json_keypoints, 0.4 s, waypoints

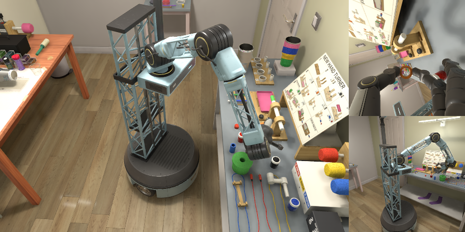R 698 -94 162, -6 90 -44, -23 -44 -87, 27, tips 0 -28 176, 30 97 176, 0 22 178, -30 95 177. Base. Camera 743 -1064 1132, -35 62 -70, 88 47 -3
{"arm": {"points": [705.9, -201.9, 215.3, 703.6, -84.0, 182.8, 692.8, -104.8, 142.0], "thumb": [0.0, -28.3, 175.6], "index": [30.3, 97.1, 175.8], "middle": [0.0, 22.0, 177.9], "ring": [-30.3, 94.6, 176.6]}, "base": [0.0, 0.0, 0.000]}

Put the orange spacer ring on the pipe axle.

{"arm": {"points": [793.2, -188.3, 173.6, 782.9, -70.4, 148.5, 760.1, -81.0, 128.6], "thumb": [0.0, -13.7, 170.7], "index": [30.3, 96.6, 176.1], "middle": [0.0, -0.8, 168.9], "ring": [-30.3, 94.3, 176.8]}, "base": [-0.1, 0.0, 0.000]}
